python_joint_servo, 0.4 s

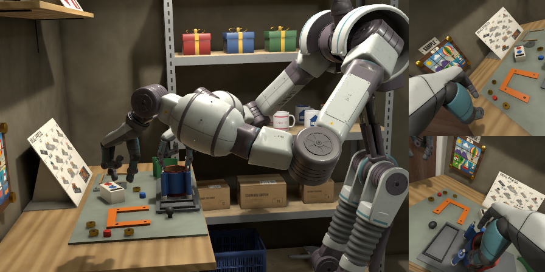R joints 46 34 -48 117 23 -84 58, 635 -56 147, 1 13 -99, 100 1 1, 43, tips 22 16 153, 21 103 154, 9 56 79. L joints 55 41 -30 90 55 -73 -2, 794 293 219, 0 0 -100, -90 44 0, 14, tips 21 -34 153, 23 -83 155, 9 -54 92. Torso joints 546. Base. Camera 656 1652 623, -7 -97 -22, -100 8 -3
right.servo_j([0.811, 0.585, -0.839, 2.045, 0.394, -1.463, 1.004])
right.gripper.move(0.043)
right.move_thumb(0.022, 0.016, 0.153)
right.move_index(0.021, 0.103, 0.154)
right.move_middle(0.009, 0.056, 0.079)
left.servo_j([0.963, 0.708, -0.528, 1.571, 0.954, -1.279, -0.031])
left.gripper.move(0.014)
left.move_thumb(0.021, -0.034, 0.153)
left.move_index(0.023, -0.083, 0.155)
left.move_middle(0.009, -0.054, 0.092)
torso.move(0.546)
base.move(0.000, 0.000, 0.000)

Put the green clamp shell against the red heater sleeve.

right.servo_j([0.855, 0.587, -0.829, 2.068, 0.445, -1.515, 1.001])
right.gripper.move(0.049)
right.move_thumb(0.021, 0.011, 0.153)
right.move_index(0.021, 0.106, 0.154)
right.move_middle(0.009, 0.054, 0.090)
left.servo_j([0.962, 0.707, -0.529, 1.570, 0.954, -1.279, -0.031])
left.move_middle(0.008, -0.054, 0.092)
